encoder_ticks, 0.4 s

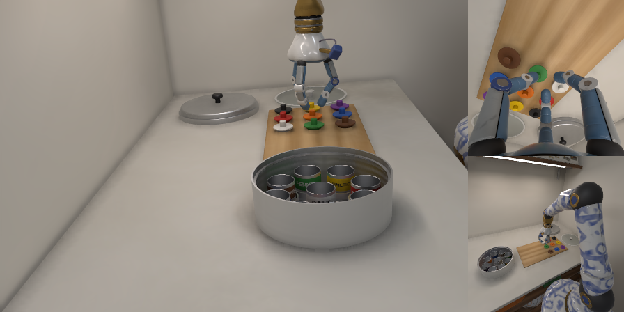R joints 2 25 -7 101 7 53 -16, 520 -46 79, 3 4 -100, 100 7 3, 29, tips 0 -23 147, 20 11 146, -19 11 146. Torso joints 459. Base. Camera 547 1025 388, 13 -92 -37, -99 -10 -10
2068,2329,1972,3201,2122,2650,1869,29,0,-23,147,20,11,146,-19,11,146,459,0,0,2048

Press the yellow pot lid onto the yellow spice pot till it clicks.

2181,2377,1951,3149,2116,2666,1735,30,0,-22,147,20,12,147,-20,11,146,459,0,0,2048
